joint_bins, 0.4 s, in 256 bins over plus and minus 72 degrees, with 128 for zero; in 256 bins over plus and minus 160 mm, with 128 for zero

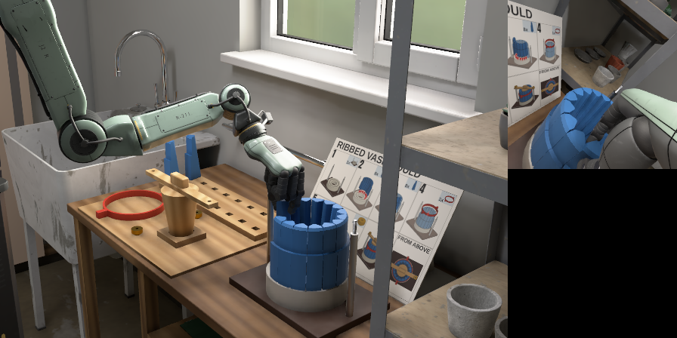R joints 35 9 95 -35 -83 58, 447 -397 209, 0 -7 -100, -10 -99 7, 10, tips 20 34 148, 21 74 150, 9 54 75, -13 52 68. Torso joints 831. Camera -701 -1155 814, 75 56 -35, 59 -80 0

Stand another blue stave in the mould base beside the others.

128 127 126 128 131 129 26 126 110 133 126 144 134 128 128 128 128 128 128 128
